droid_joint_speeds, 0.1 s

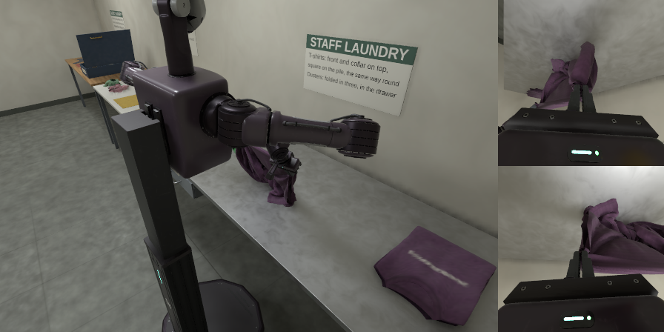R joints 83 49 -112 130 -48 -51 139, 418 -105 1036, 55 15 -82, -25 97 0, 4. L joints 77 92 -105 117 -31 11 56, 427 284 1045, 36 -54 -76, 83 56 0, 4. Torso joints 900. Base. Camera -318 -756 1693, 52 66 -54, 77 -64 -4

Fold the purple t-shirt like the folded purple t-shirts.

[0.00, 0.00, 0.00, 0.00, 0.00, 0.00, 0.00, 1.00, 0.00, 0.03, 0.01, -0.04, -0.02, 0.06, -0.04, 0.94, 0.000, 0.000, 0.000, 0.00]
